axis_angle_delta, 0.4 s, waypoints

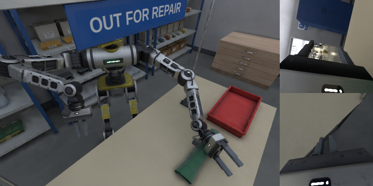R 463 -190 120, 47 0 -88, 0 -100 0, 18. L 745 382 106, 99 10 0, 0 -1 -100, 80. Base. Camera 880 -18 668, -75 17 -64, 23 97 0

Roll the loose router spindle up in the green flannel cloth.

right position: 0.1 0.0 0.0; rotation: -0.38 0.93 -0.03 0.1
left position: -1.0 -0.2 1.6; rotation: -0.15 0.95 0.29 5.2
base: 0.0 0.0 0.0
